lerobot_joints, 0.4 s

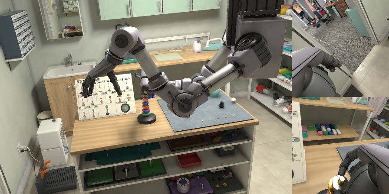R joints 32 -8 64 -46 -92 118, 604 -320 202, 37 -8 -93, -33 -94 -5, 13, tips 15 26 108, 22 64 110, 5 44 65, -12 41 57, -27 39 53. L joints 57 26 95 27 -114 3, 593 424 535, 0 0 -100, -100 0 0, 96, tips 15 12 123, 26 -105 124, 5 -106 125, -16 -106 122, -40 -102 103. Torso joints 801. Base. Camera 253 1270 901, 19 -89 -41, -98 -18 -8
{"right_j1.pos": 32.0, "right_j2.pos": -8.0, "right_j3.pos": 63.8, "right_j4.pos": -46.4, "right_j5.pos": -91.6, "right_j6.pos": 118.2, "right_grip.pos": 13, "right_thumb_x.pos": 15.3, "right_thumb_y.pos": 25.8, "right_thumb_z.pos": 108.3, "right_index_x.pos": 22.4, "right_index_y.pos": 63.6, "right_index_z.pos": 109.8, "right_middle_x.pos": 5.0, "right_middle_y.pos": 43.6, "right_middle_z.pos": 64.5, "right_ring_x.pos": -11.6, "right_ring_y.pos": 41.4, "right_ring_z.pos": 57.1, "right_little_x.pos": -27.4, "right_little_y.pos": 38.8, "right_little_z.pos": 52.5, "left_j1.pos": 56.8, "left_j2.pos": 26.4, "left_j3.pos": 95.3, "left_j4.pos": 27.3, "left_j5.pos": -114.4, "left_j6.pos": 2.5, "left_grip.pos": 100, "left_thumb_x.pos": 15.0, "left_thumb_y.pos": 12.0, "left_thumb_z.pos": 123.1, "left_index_x.pos": 25.9, "left_index_y.pos": -105.4, "left_index_z.pos": 124.4, "left_middle_x.pos": 5.0, "left_middle_y.pos": -106.2, "left_middle_z.pos": 125.3, "left_ring_x.pos": -16.1, "left_ring_y.pos": -106.4, "left_ring_z.pos": 121.7, "left_little_x.pos": -39.7, "left_little_y.pos": -102.0, "left_little_z.pos": 103.2, "t1.pos": 800.9, "forward.pos": 0.0, "left.pos": 0.0, "turn_left.pos": 0.0}

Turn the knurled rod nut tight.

{"right_j1.pos": 52.1, "right_j2.pos": -7.5, "right_j3.pos": 28.4, "right_j4.pos": -37.1, "right_j5.pos": -104.4, "right_j6.pos": 159.6, "right_grip.pos": 12, "right_thumb_x.pos": 15.0, "right_thumb_y.pos": 25.0, "right_thumb_z.pos": 108.1, "right_index_x.pos": 22.4, "right_index_y.pos": 63.8, "right_index_z.pos": 109.0, "right_middle_x.pos": 5.0, "right_middle_y.pos": 43.6, "right_middle_z.pos": 64.7, "right_ring_x.pos": -11.7, "right_ring_y.pos": 41.9, "right_ring_z.pos": 57.3, "right_little_x.pos": -27.2, "right_little_y.pos": 38.8, "right_little_z.pos": 52.5, "left_j1.pos": 56.8, "left_j2.pos": 26.4, "left_j3.pos": 95.2, "left_j4.pos": 27.4, "left_j5.pos": -114.5, "left_j6.pos": 2.5, "left_grip.pos": 100, "left_thumb_x.pos": 15.0, "left_thumb_y.pos": 11.9, "left_thumb_z.pos": 123.1, "left_index_x.pos": 25.9, "left_index_y.pos": -105.4, "left_index_z.pos": 124.4, "left_middle_x.pos": 5.0, "left_middle_y.pos": -106.2, "left_middle_z.pos": 125.3, "left_ring_x.pos": -16.1, "left_ring_y.pos": -106.4, "left_ring_z.pos": 121.7, "left_little_x.pos": -39.7, "left_little_y.pos": -102.0, "left_little_z.pos": 103.2, "t1.pos": 800.8, "forward.pos": 0.0, "left.pos": 0.1, "turn_left.pos": 0.0}
